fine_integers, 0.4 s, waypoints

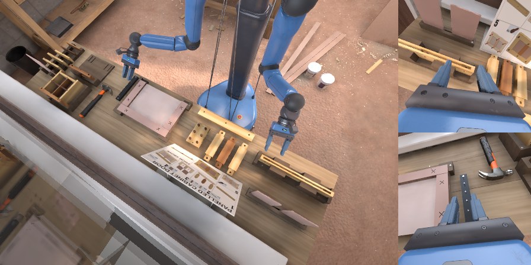R 464 -514 856, 80 -1 -61, -1 -100 0, 30. L 470 419 928, 75 16 -64, 21 -98 0, 60. Base. Camera 797 289 1739, -26 -24 -93, -52 85 -7
46427,-51421,85625,28108,-126,13933,3009,47036,41935,92755,-27495,-2931,-12861,5985,0,0,0

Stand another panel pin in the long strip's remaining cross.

45666,-52038,84802,28122,-142,13866,3009,47032,41998,92659,-27488,-2838,-12877,5985,-1,1,-1
